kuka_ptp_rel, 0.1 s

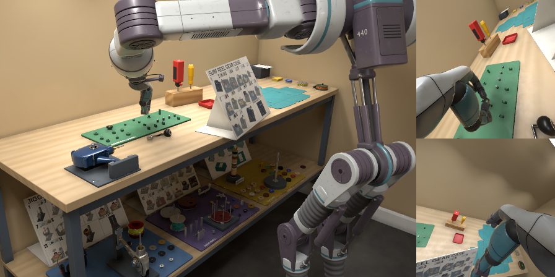R joints 119 21 -62 112 70 -114 81, 597 68 567, 0 0 -100, 100 0 0, 119, tips 21 -14 152, 30 130 154, 6 130 155. L joints 77 88 -83 105 89 -26 -13, 592 526 72, 4 0 -100, -91 42 -4, 3, tips 24 -40 134, 27 -72 136, 8 -55 80. Torso joints 500. Base. Camera -923 989 584, 83 -42 -37, -44 -90 3

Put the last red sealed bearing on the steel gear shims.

L: PTP_REL {A1 -0.71, A2 2.20, A3 -0.19, A4 0.02, A5 4.92, A6 0.64, A7 -5.38}
L: GRIP(0.0)
